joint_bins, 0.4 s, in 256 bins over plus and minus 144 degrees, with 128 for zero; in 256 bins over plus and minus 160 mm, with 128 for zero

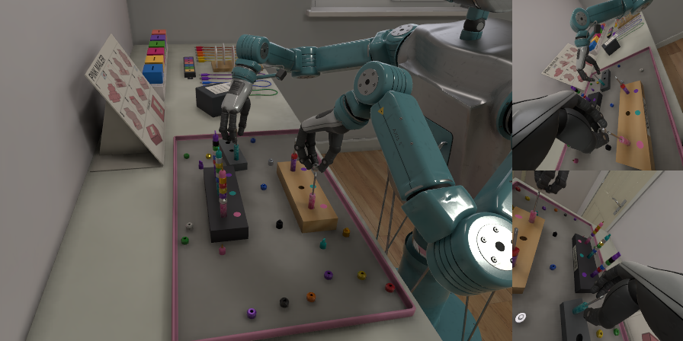R joints 75 44 -51 101 75 -74 -3, 570 -170 104, 0 0 -100, 65 76 0, 27, tips 15 26 124, 24 68 125, 6 68 125. L joints 76 37 -49 131 68 -90 30, 437 79 154, 0 0 -100, -64 77 0, 8, tips 14 -35 124, 24 -56 125, 6 -60 125. Torso joints 204. Base. Camera 686 693 547, -17 -83 -54, -98 18 3

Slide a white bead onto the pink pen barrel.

128 128 128 128 128 128 128 71 128 128 128 128 128 128 128 128 128 127 128 127 129 127 128 128 0 128 128 128 128 128 128 128 128 128 128 128 128 128
